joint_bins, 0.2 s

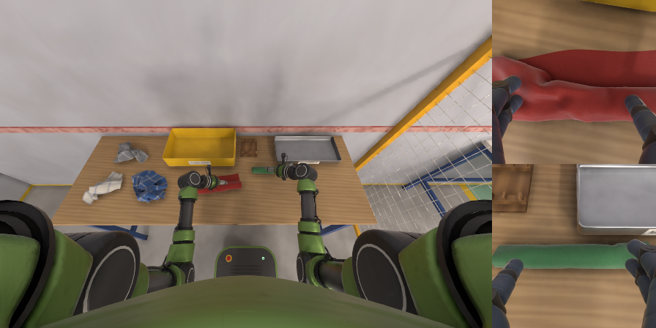R joints 5 -5 105 44 -74 62, 569 -182 100, 64 -1 -77, 7 -99 7, 118, tips 0 -68 146, 12 67 147, -12 67 147. L joints 3 -9 106 38 -78 81, 490 179 49, 36 6 -93, 7 -100 -4, 118, tips 0 68 145, 12 -67 147, -12 -67 146. Torso joints 740. Base. Head 0 58. Camera 101 0 881, 53 0 -85, 0 -100 0

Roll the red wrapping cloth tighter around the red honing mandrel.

128 128 128 128 128 128 238 128 128 128 128 128 128 128 128 128 126 132 124 126 132 133 237 128 128 128 128 128 128 128 128 128 128 128 128 128 128 128
